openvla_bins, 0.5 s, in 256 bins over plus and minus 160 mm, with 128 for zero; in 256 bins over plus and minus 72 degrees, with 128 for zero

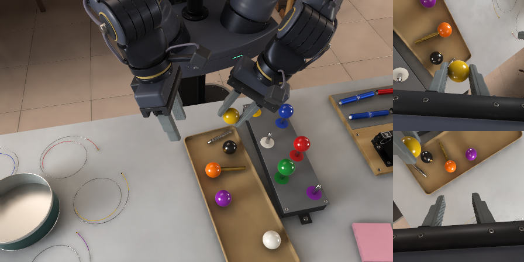R -37 -13 613, 25 69 68, -16 73 -67, 45. L 74 -33 684, -47 59 66, -85 -50 -16, 33. Camera 664, 0 -60 -80

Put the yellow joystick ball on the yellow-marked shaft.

125 127 130 140 110 141 103 166 92 161 124 148 99 0
